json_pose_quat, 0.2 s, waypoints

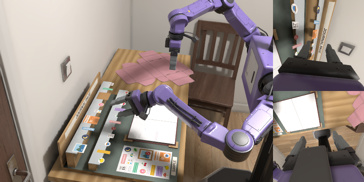R 488 10 276, 0 0 -100, 0 -100 0, 94. L 697 296 179, 89 0 -45, 45 0 89, 54. Base. Camera 455 1256 919, 14 -82 -55, -98 -18 2
{"right": {"position": [0.488, 0.010, 0.276], "rotation": [0.000, -1.000, 0.001, -0.001], "gripper": 0.094}, "left": {"position": [0.697, 0.296, 0.179], "rotation": [0.369, 0.603, 0.601, 0.373], "gripper": 0.054}, "base": [0.000, 0.000, 0.000]}

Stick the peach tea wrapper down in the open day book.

{"right": {"position": [0.489, 0.010, 0.276], "rotation": [0.000, -1.000, 0.001, 0.000]}, "left": {"position": [0.736, 0.298, 0.129], "rotation": [0.364, 0.609, 0.602, 0.365], "gripper": 0.026}, "base": [0.000, 0.000, 0.001]}
